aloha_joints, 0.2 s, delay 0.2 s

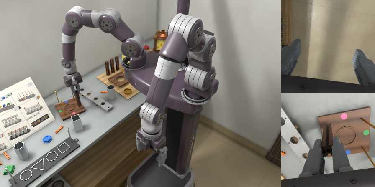R joints 59 42 34 89 1 15 45, 252 -501 159, 0 1 -100, 97 -25 -1, 19. L joints 4 16 20 115 0 29 -4, 388 208 332, 0 0 -100, 0 100 0, 94. Torso joints 895. Base. Camera 817 556 1108, -56 -52 -65, -67 74 -1
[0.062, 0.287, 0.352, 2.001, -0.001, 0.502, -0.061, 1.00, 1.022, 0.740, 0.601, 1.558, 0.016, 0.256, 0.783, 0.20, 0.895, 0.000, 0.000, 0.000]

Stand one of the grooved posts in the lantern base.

[0.062, 0.286, 0.353, 2.002, -0.002, 0.501, -0.061, 1.00, 1.022, 0.809, 0.617, 1.513, 0.020, 0.211, 0.779, 0.00, 0.895, 0.000, 0.000, 0.000]
